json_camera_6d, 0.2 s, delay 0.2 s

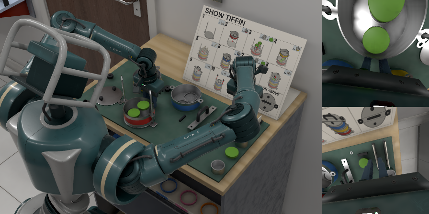R 289 6 1574, 15 64 76, 77 40 -49, 16. L -38 -14 1725, 6 73 68, -77 -40 49, 21. Base. Camera 1177, -6 -73 -68
{"right": {"position": [0.289, 0.006, 1.574], "rotation": [0.616, -0.660, 0.430, 0.772, 0.399, -0.494], "gripper": 0.016}, "left": {"position": [-0.038, -0.014, 1.725], "rotation": [-0.635, 0.553, -0.539, -0.770, -0.404, 0.494], "gripper": 0.021}, "base": [0.000, 0.000, 0.000]}

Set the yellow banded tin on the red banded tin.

{"right": {"position": [0.289, 0.007, 1.574], "rotation": [0.616, -0.659, 0.431, 0.773, 0.399, -0.494], "gripper": 0.016}, "left": {"position": [-0.038, -0.013, 1.725], "rotation": [-0.635, 0.553, -0.540, -0.771, -0.403, 0.494], "gripper": 0.002}, "base": [0.000, 0.000, 0.000]}
